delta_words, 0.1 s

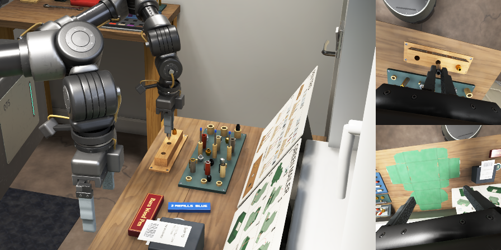R -150 639 836, 0 100 0, 14 0 99, 110. L -52 930 1593, 0 100 0, 26 0 96, 13. Base. Camera 1022, 0 50 87, 100 -1 0

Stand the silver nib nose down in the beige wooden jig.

R right 0 L down 2 tipaway 0 close 13 B500500500
